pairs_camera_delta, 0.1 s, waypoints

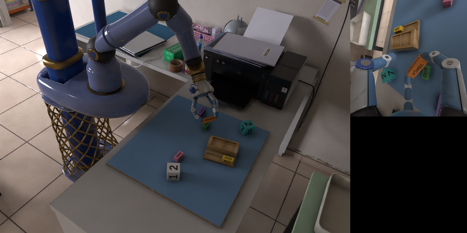R 147 -2 1188, 28 96 -7, -44 19 88, 66, tips 0 -39 146, 37 20 146, -37 20 146. Base. Camera 872, 4 -75 -66

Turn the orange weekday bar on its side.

position x=-65 y=+25 z=-33 rotation rx=-12.2 ry=+9.9 rz=-6.1 grip=-15 thumb thumb_x=+0 thumb_y=+0 thumb_z=+0 index index_x=-3 index_y=+0 index_z=+0 middle middle_x=+3 middle_y=+0 middle_z=+0 | base forward=+0 left=+0 turn_left=+0.0
